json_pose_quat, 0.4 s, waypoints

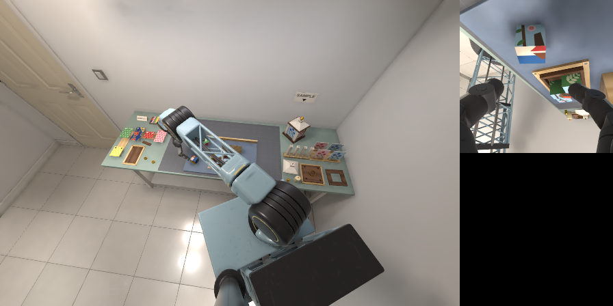R 728 190 122, -48 -38 -79, 58 -81 3, 85, tips 0 -55 176, 30 122 159, 0 53 178, -30 124 157. Base. Head -22 57. Camera 5 178 1153, 50 -20 -84, -37 -93 0
{"arm": {"position": [0.728, 0.190, 0.122], "rotation": [0.112, 0.902, 0.285, -0.304], "gripper": 0.085, "thumb": [0.000, -0.055, 0.176], "index": [0.030, 0.122, 0.159], "middle": [0.000, 0.053, 0.178], "ring": [-0.030, 0.124, 0.157]}, "base": [0.000, 0.000, 0.000], "head": [-0.382, 0.999]}

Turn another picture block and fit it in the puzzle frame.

{"arm": {"position": [0.740, 0.210, 0.100], "rotation": [0.103, 0.897, 0.327, -0.279], "gripper": 0.086, "thumb": [0.000, -0.056, 0.176], "index": [0.030, 0.125, 0.156], "ring": [-0.030, 0.124, 0.158]}}
